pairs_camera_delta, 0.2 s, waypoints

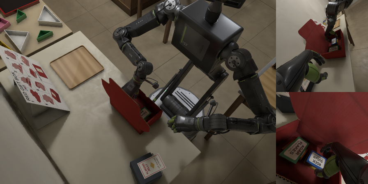R -42 50 1278, -5 52 85, -73 56 -39, 60, tips 15 9 124, 24 84 125, 6 84 125, -10 40 65, -21 39 59. L 185 165 1105, -22 47 86, 93 36 5, 30, tips 15 -24 124, 23 -69 126, 6 -69 125, -10 -40 66, -22 -39 59. Base. Camera 1171, 5 -52 -85

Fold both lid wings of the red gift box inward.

R: position x=-2 y=-32 z=-40 rotation rx=-0.4 ry=-1.8 rz=-2.7 grip=+1 thumb thumb_x=+0 thumb_y=+0 thumb_z=+0 index index_x=+0 index_y=+1 index_z=+0 middle middle_x=+0 middle_y=+0 middle_z=+0 ring ring_x=+0 ring_y=+0 ring_z=+1 little little_x=+0 little_y=+0 little_z=+0 | L: position x=+0 y=+0 z=+0 grip=+1 thumb thumb_x=+0 thumb_y=+0 thumb_z=+0 index index_x=+0 index_y=+0 index_z=+0 middle middle_x=+0 middle_y=+0 middle_z=+1 ring ring_x=+0 ring_y=+0 ring_z=+1 little little_x=+0 little_y=+0 little_z=+0
